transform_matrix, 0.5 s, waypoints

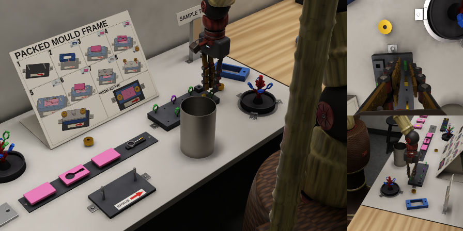R 664 -101 871, 0 0 -100, -97 -23 0, 18. Camera -471 653 1739, 71 -38 -59, -48 -88 -1
matrix: 0.226 -0.974 0.001 0.664 -0.974 -0.226 -0.002 -0.101 0.002 -0.001 -1.000 0.871; gripper: 0.018

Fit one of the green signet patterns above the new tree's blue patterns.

matrix: 0.226 -0.974 0.007 0.664 -0.974 -0.226 -0.001 -0.101 0.003 -0.007 -1.000 0.862; gripper: 0.010
